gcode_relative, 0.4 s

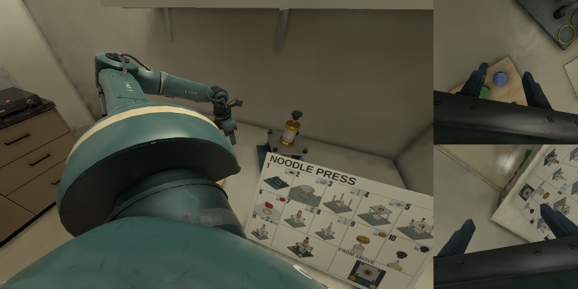R 407 -91 360, 0 0 -100, 0 100 0, 110. L 335 552 144, 27 -4 -96, -2 -100 4, 58. Base. Head 66 42. Camera 63 77 588, 30 69 -66, 92 -40 0

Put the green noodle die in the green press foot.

T2 G91 G1 X-66.6 Y25.7 Z-52.7 A1.5 B4.5 C10.7 S58.4
